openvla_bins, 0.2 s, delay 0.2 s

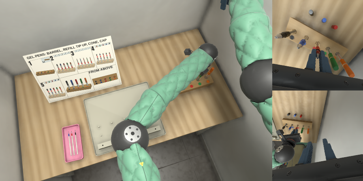R 384 -368 851, 19 58 79, 78 -58 24, 30. L 302 -81 1045, 0 37 93, 84 -50 20, 11. Base. Camera 1068, 0 -37 -93

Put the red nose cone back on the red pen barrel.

128 128 128 128 128 128 69 128 128 128 128 160 207 19 128 128 128
